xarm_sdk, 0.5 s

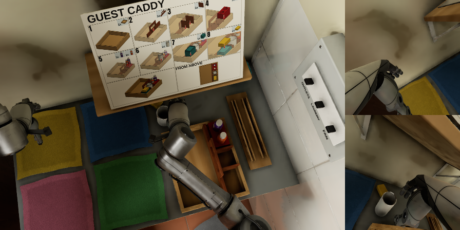R 591 -484 991, 17 2 -98, 92 -37 15, 55, tips 13 16 134, 25 87 136, 6 86 135, -11 87 131. L 673 -53 1100, 0 0 -100, -100 0 0, 104, tips 9 10 133, 25 -112 135, 6 -113 135, -11 -113 131. Base. Camera 229 -355 2083, 32 -12 -94, -32 -95 1
right.set_servo_cartesian([590.8, -484.1, 991.4, 171.1, -4.7, 68.6])
right.set_gripper_position(448)
right.move_thumb(12.8, 15.7, 134.3)
right.move_index(24.9, 86.6, 135.6)
right.move_middle(6.3, 86.4, 135.3)
right.move_ring(-11.3, 87.2, 131.3)
left.set_servo_cartesian([673.2, -52.6, 1100.5, 179.9, 0.1, -90.0])
left.set_gripper_position(850)
left.move_thumb(8.8, 9.9, 133.1)
left.move_index(24.9, -112.5, 134.8)
left.move_middle(6.4, -112.5, 135.3)
left.move_ring(-11.4, -113.3, 131.3)
base.move(0.0, 0.0, 0.0)

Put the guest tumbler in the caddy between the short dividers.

right.set_servo_cartesian([634.2, -467.0, 952.4, 177.5, -4.9, 70.4])
right.set_gripper_position(532)
right.move_thumb(12.0, 10.5, 134.3)
right.move_index(24.9, 90.8, 135.6)
right.move_middle(6.3, 91.2, 135.3)
right.move_ring(-11.3, 91.3, 131.3)
left.set_servo_cartesian([673.6, -52.6, 1100.2, 180.0, 0.0, -90.0])
